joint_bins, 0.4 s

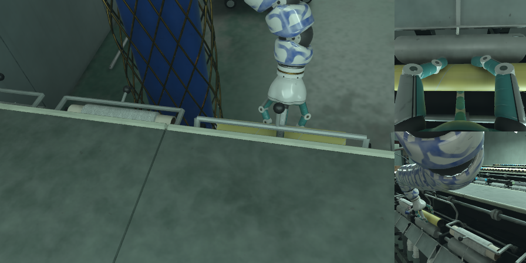R joints -38 24 -24 3 -37 -30 26, 474 535 1033, 41 -3 -91, 49 85 19, 62, tips 0 -37 146, 32 14 145, -39 23 147. Torso joints 777. Camera 1060 564 1767, -59 -25 -77, -25 96 -12

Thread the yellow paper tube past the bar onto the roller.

127 128 129 128 128 128 128 129 128 118 129 139 132 129 114 136 130 128
